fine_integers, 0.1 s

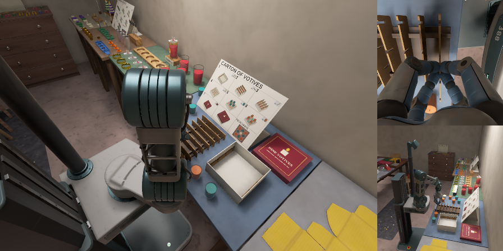R 290 36 87, 0 1 -100, -64 77 1, 4, tips 0 -12 156, 11 0 156, 0 11 156, -12 0 157. Base. Camera 18 -337 694, 48 49 -73, 74 -67 4
29045,3620,8668,-10617,29553,109,427,0,-1185,15600,1125,0,15646,0,1142,15649,-1170,0,15654,0,0,0

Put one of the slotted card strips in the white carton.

29251,2928,11927,-10638,29607,165,0,0,-21,14959,-876,0,14347,0,-856,14411,810,0,14414,5,0,-1
